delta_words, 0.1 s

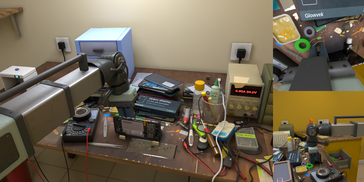R -57 488 661, 16 99 -6, 93 -17 -33, 16. Camera 512, -3 49 87, 100 6 0

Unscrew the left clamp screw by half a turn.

R right 1 down 1 tipaway 4 tipleft 10 close 3
